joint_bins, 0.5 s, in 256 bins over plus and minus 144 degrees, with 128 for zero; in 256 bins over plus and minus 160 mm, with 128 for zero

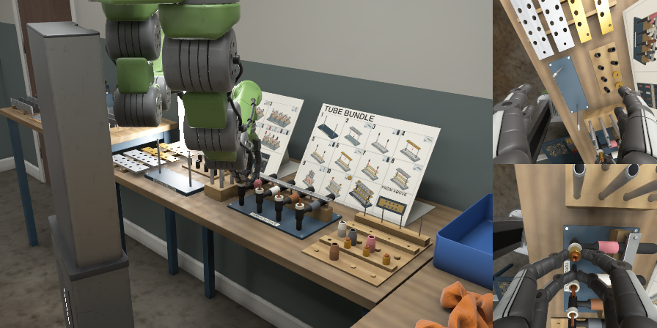R joints -54 30 13 63 129 136 163, 396 231 953, 0 0 -100, 94 34 0, 13, tips 18 -14 147, 18 15 146, -18 8 144, -18 -6 144. L joints 60 -6 82 39 113 156 -132, 301 589 1068, 0 0 -100, 100 -9 0, 126, tips 18 74 147, 18 -74 147, -18 -74 147, -18 74 147. Torso joints 807. Base. Camera -263 -995 1529, 44 82 -35, 88 -48 0

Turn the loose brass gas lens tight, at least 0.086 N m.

128 128 128 128 128 128 129 44 128 122 129 128 134 129 128 132 128 128 123 128 128 128 128 128 128 128 128 255 128 128 128 128 128 128 128 128 128 128 128 128 128 128 128 128
